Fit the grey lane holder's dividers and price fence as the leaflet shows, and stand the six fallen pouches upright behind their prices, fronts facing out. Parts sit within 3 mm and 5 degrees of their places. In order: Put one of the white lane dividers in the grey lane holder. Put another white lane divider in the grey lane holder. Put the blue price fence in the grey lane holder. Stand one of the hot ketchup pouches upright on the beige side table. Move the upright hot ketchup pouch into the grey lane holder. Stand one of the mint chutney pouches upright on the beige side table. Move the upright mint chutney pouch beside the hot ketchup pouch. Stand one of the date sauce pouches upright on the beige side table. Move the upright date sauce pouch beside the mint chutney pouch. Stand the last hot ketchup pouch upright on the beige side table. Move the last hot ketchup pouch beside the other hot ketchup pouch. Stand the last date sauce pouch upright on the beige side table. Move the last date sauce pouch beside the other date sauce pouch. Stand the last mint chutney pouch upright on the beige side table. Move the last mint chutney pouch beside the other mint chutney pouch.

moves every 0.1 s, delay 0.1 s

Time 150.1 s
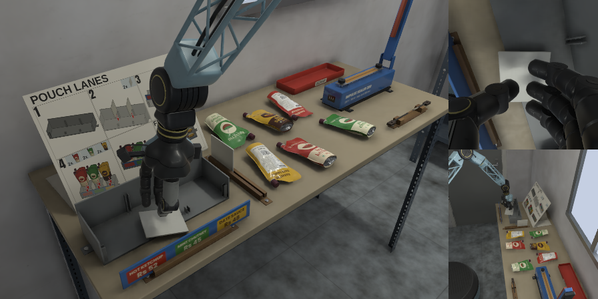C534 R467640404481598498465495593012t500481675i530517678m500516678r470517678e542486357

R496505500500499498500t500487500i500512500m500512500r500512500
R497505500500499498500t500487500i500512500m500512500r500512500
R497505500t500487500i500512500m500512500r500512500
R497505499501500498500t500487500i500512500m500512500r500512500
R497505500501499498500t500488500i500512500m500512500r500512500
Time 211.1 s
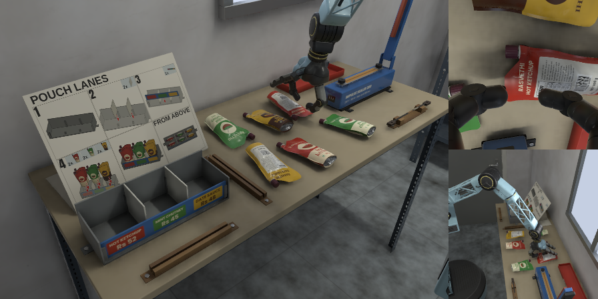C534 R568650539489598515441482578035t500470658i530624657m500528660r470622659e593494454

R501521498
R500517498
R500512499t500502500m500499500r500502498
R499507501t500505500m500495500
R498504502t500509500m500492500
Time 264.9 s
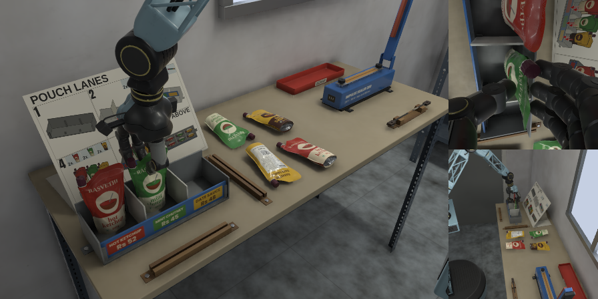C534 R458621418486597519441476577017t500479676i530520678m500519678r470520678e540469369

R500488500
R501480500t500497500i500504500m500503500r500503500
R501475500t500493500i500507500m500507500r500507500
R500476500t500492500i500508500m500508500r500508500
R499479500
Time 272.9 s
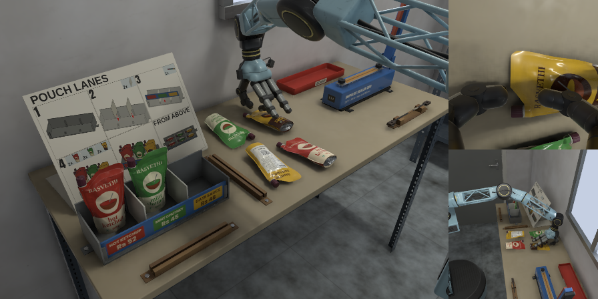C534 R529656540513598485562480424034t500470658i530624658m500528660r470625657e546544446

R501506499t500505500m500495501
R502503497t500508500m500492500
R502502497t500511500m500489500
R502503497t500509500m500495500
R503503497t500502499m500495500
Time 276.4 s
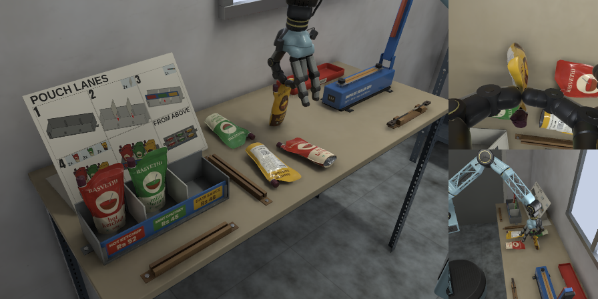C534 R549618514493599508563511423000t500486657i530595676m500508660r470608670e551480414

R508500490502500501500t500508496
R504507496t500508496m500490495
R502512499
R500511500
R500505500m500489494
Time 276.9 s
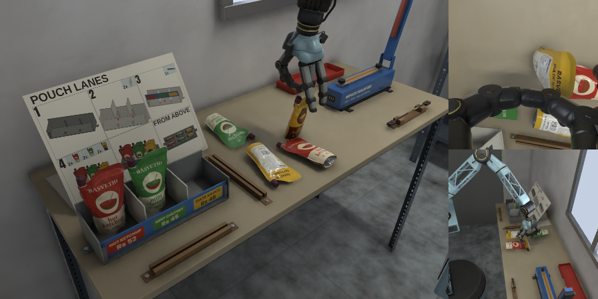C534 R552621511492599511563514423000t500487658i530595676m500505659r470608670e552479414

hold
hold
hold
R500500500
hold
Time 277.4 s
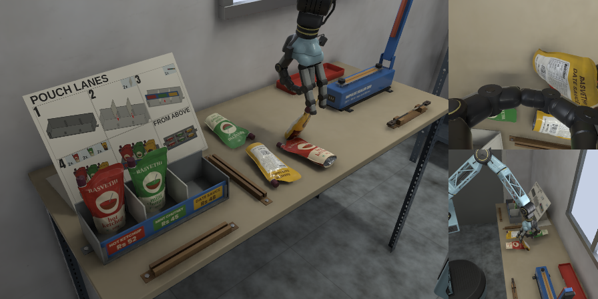C534 R552621511492599511563514423000t500487658i530595676m500505659r470608670e552479414

hold
hold
hold
hold
R497499503
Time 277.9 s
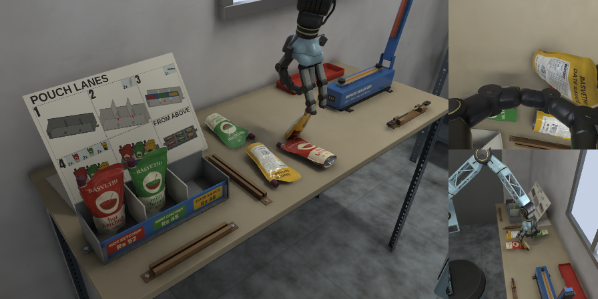C534 R552621511492599511563514423000t500487658i530595676m500505659r470608670e552479414

R494498506
R492498507
R492498507
R492498508
R493498507
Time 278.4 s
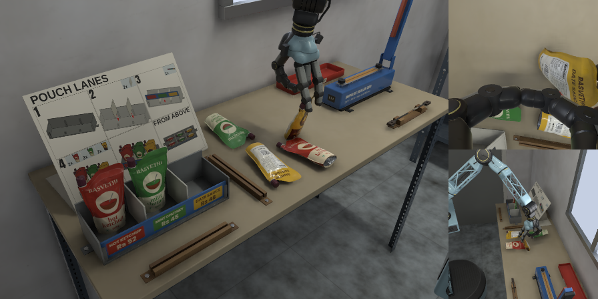C534 R549620514492599511563514423000t500487658i530595676m500505659r470608670e550481415

R494498507
R494498506
R494499506
R494499505
R495500505
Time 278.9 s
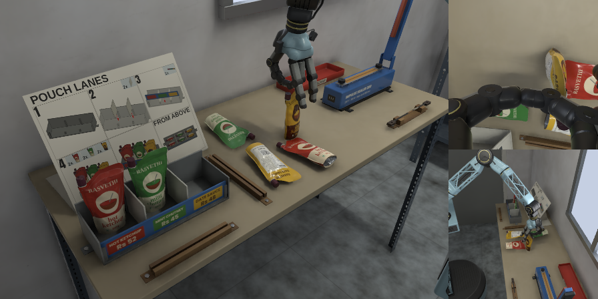C534 R546620518492599511563514423000t500487658i530595676m500505659r470608670e549483416

R495499505t500507496i500496502m500492495r500498501
R495499506t500503498i500492503m500498498r500494504
R495499505t500505497i500498501m500493496r500499500
Rt500508495i500503499m500489493
Ri500505498m500488493r500502499
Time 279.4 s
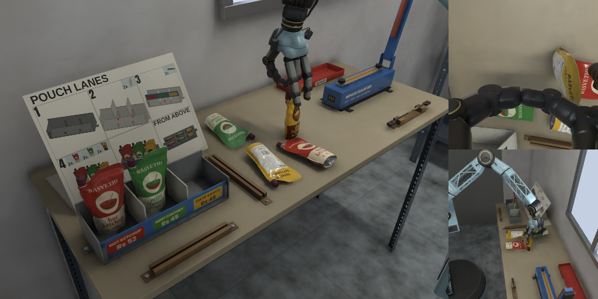C534 R543620520492599511563514423000t500487658i530590678m500506659r470604672e548485417

Rt500509495r500497501
Rr500496502
Rt500508496r500499500
Rr500497501
Rr500496502
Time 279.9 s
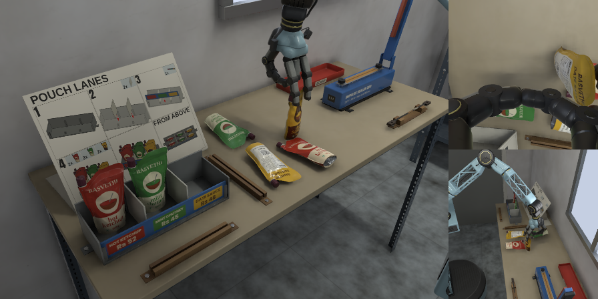C534 R543619520492599511563514423000t500488657i530594677m500505658r470603673e548485417

Rr500495503
R500499500r500495502
Rr500497501
hold
Rr500498501
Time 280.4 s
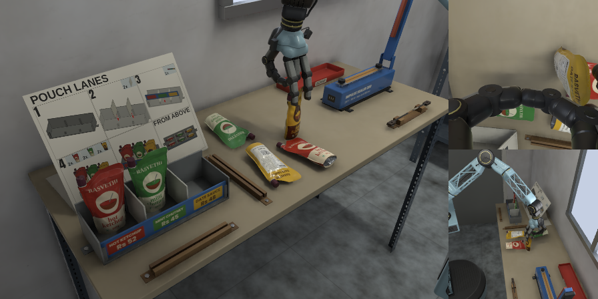C534 R543619520492599511563514423000t500488657i530595677m500505659r470596676e549485417

hold
R502498498
R504496496r500499500
R505491494
R505486494
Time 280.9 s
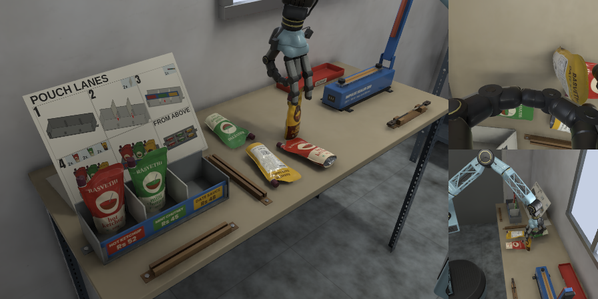C534 R544618519491599511563514423000t500488657i530595677m500505659r470594677e549483415

R506481494
R507477493
R511479488t500506497i500495502m500492496r500496502
R516485482t500502499i500492503m500498499r500491503
R519492480t500500499i500500499m500499500r500501500
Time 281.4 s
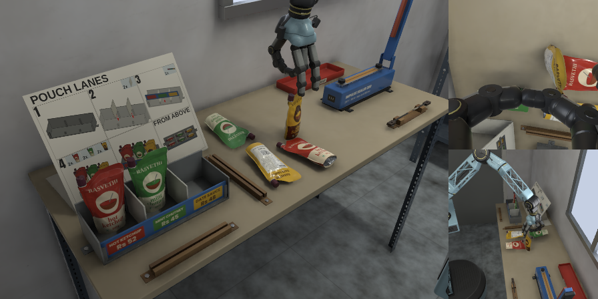C534 R548608514491599511563514423000t500488658i530593677m500505659r470592677e554474409

R518496482t500500499i500510495m500500499r500510496
R512498488t500500499i500516493m500499499r500516493
R505499494i500514493r500514493
Ri500509495r500509494
Ri500506496r500506496
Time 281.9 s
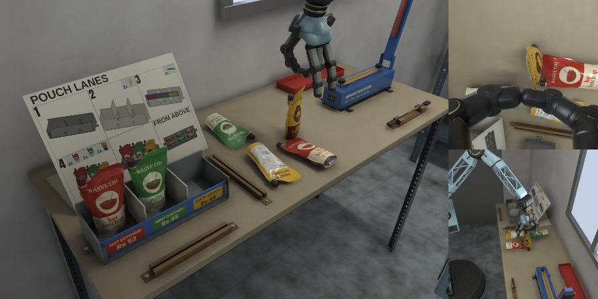C534 R555606508491599511563514423000t500486658i530605671m500507659r470605672e557469406

hold
Rt500497504i500501500m500503504r500501500
Rt500481515i500495503m500523517r500495503
Rt500451523i500488507m500547524r500488507
Rt500434517i500484508m500565518r500484508
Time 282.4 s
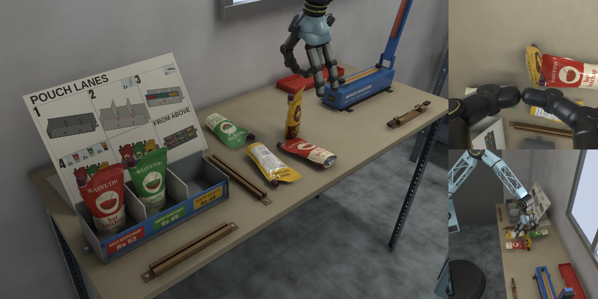C534 R555606508492599511563514423017t500478666i530606670m500518670r470606670e556470406

Rt500437505i500486507m500562504r500487507
Rt500460496r500492504
Rt500481495m500521495
Rt500492496m500508496
Rt500497498m500502498r500499500
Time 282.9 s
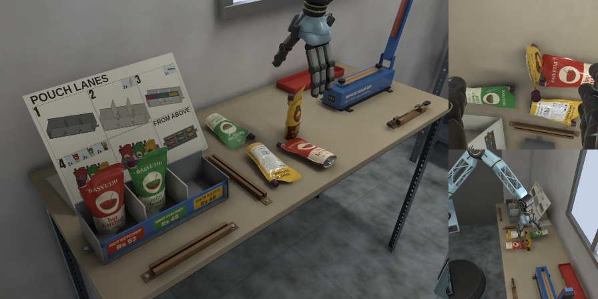C534 R555606508492599511563514423152t500410677i530591678m500589680r470591678e556470406

R500500500500496500500t500502499i500496500m500497499r500495500
R500501500501490499500t500506500i500493500m500493500r500492500
R501501500502482498500t500509500i500490500m500491500r500490500
R501501500502474497500t500510499i500490499m500490499r500490499
R501501500502470497500t500509499i500490499m500490499r500490499
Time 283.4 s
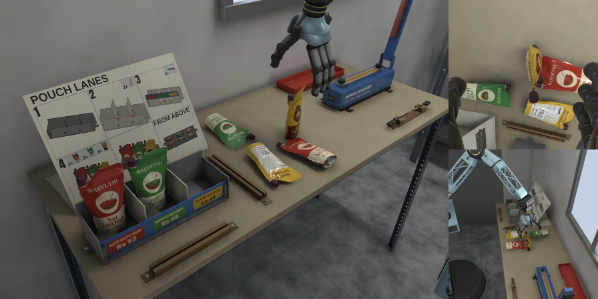C534 R555606507491599511577514437142t500416676i530581679m500581679r470581679e560468407

R501502500503468497500t500508499i500490499m500489499r500490499
R501502499503467497500t500507500i500490500m500489500r500490500
R501501499503467496500t500507500i500489500m500489500r500489500
R500501500503467496500t500507500i500489500m500489500r500489500
R500501500503467497500t500508500i500488500m500489500r500488500
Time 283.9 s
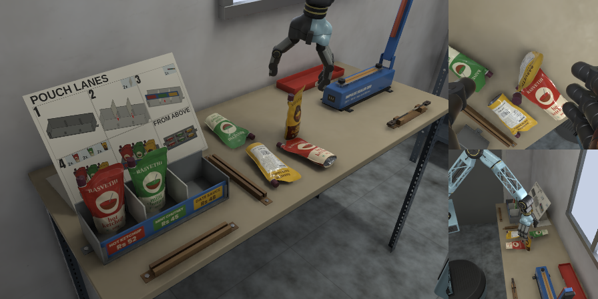C534 R555608507491599510599509493114t500427676i530565678m500565678r470565678e567465411

R501501500503467497500t500508500i500489500m500489500r500488500
R501502499503468497500t500509500i500488500m500488500r500488500
R500502499502468497500t500509500i500488500m500488500r500488500
R500501499503467497500t500510500i500488500m500488500r500488500
R500501500503467497500t500510500i500488500m500488500r500488500
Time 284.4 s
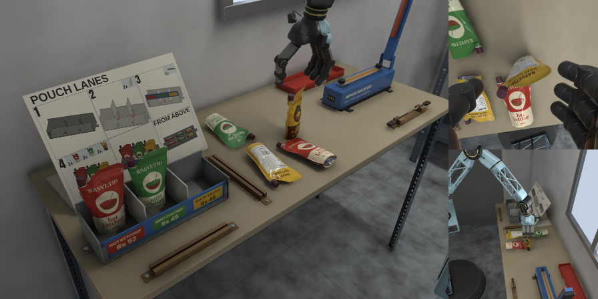C534 R555608507491599509585503553086t500438676i530548678m500548678r470548678e575463414

R500501499503467497500t500511500i500489500m500489500r500490500
R500502499503467497500t500510500i500495500m500495500r500495500
R501502499503467498500t500511500i500496500m500496500r500496500
R500501499503468498500t500511500
R500501500503468497500t500507500i500499500m500500501r500500501
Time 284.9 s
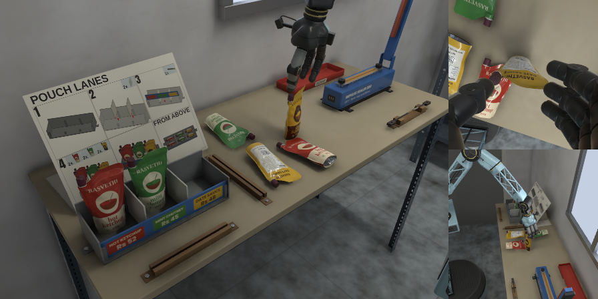C534 R555609507490599509538495592061t500453676i530537678m500537678r470537678e583461418

R500501499503467497500t500503499i500497500m500497500r500497500
R500502499503467497500t500501500i500499500m500499500r500499500
R501502500503467497500t500504500m500499500
R500502500503467497500t500504500i500499500m500499500r500499500
R500501499503467498500t500509498i500496499m500496499r500496499
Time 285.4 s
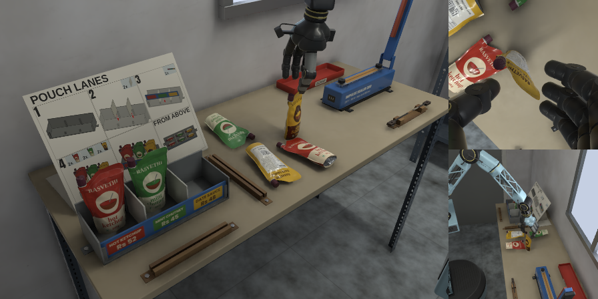C534 R555610506490599509484490598054t500458676i530535678m500535678r470535678e589461421

R500501499503467498500t500502500i500501500m500501500r500501500
R501501499503468498500t500501500m500501500
R500502499503469498500
R500502499503474498500r500501500
R501501499502481498500i500500501
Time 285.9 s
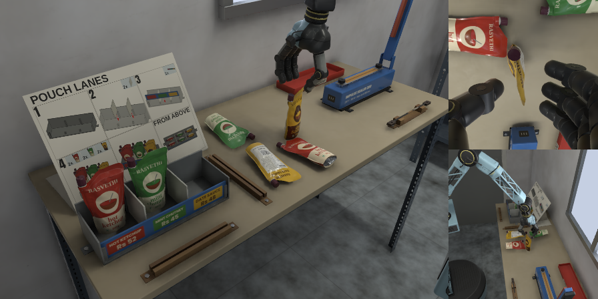C534 R555611506489599508427486567049t500462676i530535678m500535678r470535678e597461425

R500500500501489499500i500499500
R500500500t500504500i500498500m500498500r500498500
R500500500500499500500t500501500m500499500
Rt500502500i500498500
R500500500t500506499i500495499m500496499r500496499
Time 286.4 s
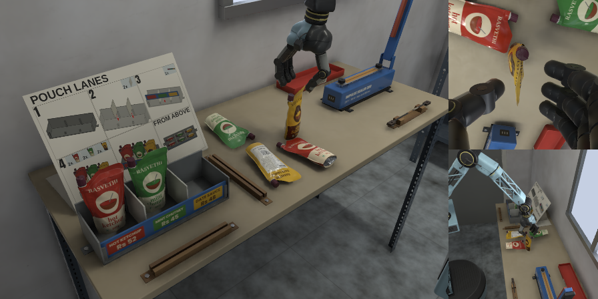C534 R555611506489599507418487555046t500464676i530534678m500534678r470534678e599461426

Rt500503500i500497500m500497500r500497500
Rt500503500m500498500r500498500
Rt500508498i500496499m500496499r500496499
Rt500502500i500497500m500498500r500498500
Rt500500501i500499500m500500501r500500501
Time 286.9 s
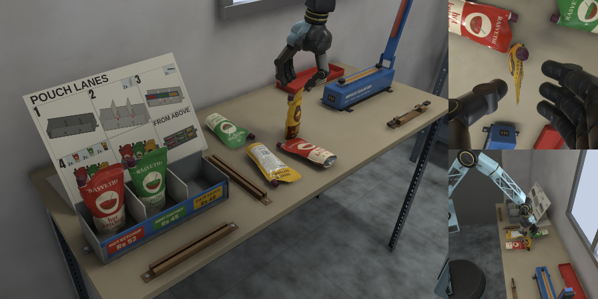C534 R555611506489599507418487555039t500468675i530530678m500531678r470531678e599461426

Rt500503500i500498500m500499500r500498500
Rt500500501i500499501m500500501r500499501
Rt500501500i500499500m500499500r500499500
Rt500505498i500497499m500496499r500497499
Rt500499500i500499500m500498500r500499500
hold
Ri500501501
Ri500501500
Ri500499500
R500504500i500499500
